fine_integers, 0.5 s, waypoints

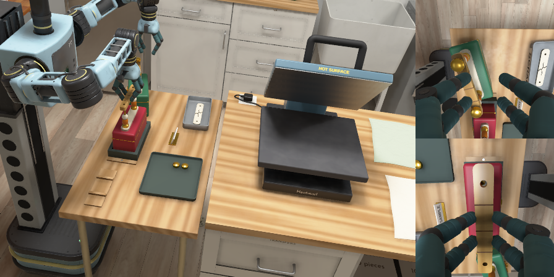R 358 -36 223, 0 0 -100, -100 1 0, 16, tips 18 -17 130, 19 15 130, -19 16 130, -19 -17 130. L 361 268 261, 0 0 -100, 100 -1 0, 35, tips 18 26 131, 19 -25 131, -19 -25 131, -19 25 131. Base. Camera 736 -1334 1090, -4 79 -61, 99 12 9
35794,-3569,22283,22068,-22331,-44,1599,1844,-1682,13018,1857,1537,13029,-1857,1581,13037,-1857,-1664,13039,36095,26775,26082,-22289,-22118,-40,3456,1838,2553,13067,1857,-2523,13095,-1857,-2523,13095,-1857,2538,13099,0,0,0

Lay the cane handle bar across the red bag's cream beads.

35970,-3501,20862,22093,-22370,-28,106,1843,-624,12639,1857,-254,12235,-1857,-92,12355,-1857,57,12355,36069,26749,26100,-22291,-22120,-40,3452,1838,2490,13063,1857,-2528,13089,-1857,-2527,13089,-1857,2504,13092,-7,3,1
